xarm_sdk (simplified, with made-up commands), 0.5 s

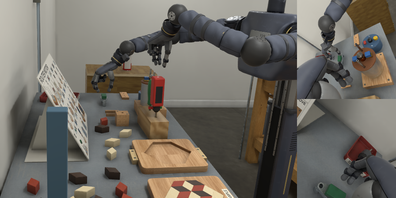R 684 -353 73, 0 0 -100, 98 -20 0, 36, tips 15 21 124, 24 72 126, 6 73 125, -10 40 66, -21 39 60. L 541 -52 258, 0 0 -100, -15 99 0, 29, tips 15 -25 125, 24 -69 126, 6 -69 126, -10 -40 66, -21 -39 60. Base. Camera 1147 1190 509, -40 -87 -28, -92 39 7
right.set_servo_cartesian([684.2, -352.7, 73.2, 179.9, 0.1, 78.4])
right.set_gripper_position(320)
right.move_thumb(15.1, 21.3, 124.3)
right.move_index(23.7, 72.2, 125.6)
right.move_middle(6.0, 72.8, 125.5)
right.move_ring(-9.5, 39.8, 65.8)
right.move_little(-20.7, 39.2, 59.7)
left.set_servo_cartesian([541.2, -52.2, 258.0, 179.8, -0.2, -171.4])
left.set_gripper_position(261)
left.move_thumb(15.2, -24.5, 124.6)
left.move_index(24.1, -68.9, 125.7)
left.move_middle(6.1, -69.1, 125.6)
left.move_ring(-9.9, -40.1, 66.4)
left.move_little(-21.3, -39.1, 59.8)
base.move(0.0, 0.0, 0.0)

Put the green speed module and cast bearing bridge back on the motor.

right.set_servo_cartesian([682.1, -350.6, 49.6, 179.9, 0.1, 77.9])
right.set_gripper_position(319)
right.move_thumb(15.1, 21.5, 124.3)
right.move_middle(6.0, 72.7, 125.5)
right.move_little(-20.4, 39.3, 59.8)
left.set_servo_cartesian([541.3, -52.1, 257.9, 179.9, -0.2, -171.4])
left.set_gripper_position(259)
left.move_thumb(15.1, -24.9, 124.3)
left.move_index(24.1, -69.1, 125.7)
left.move_middle(6.0, -69.0, 125.7)
left.move_ring(-10.0, -40.1, 66.4)
left.move_little(-20.6, -38.7, 59.8)
base.move(0.1, 0.0, 0.0)
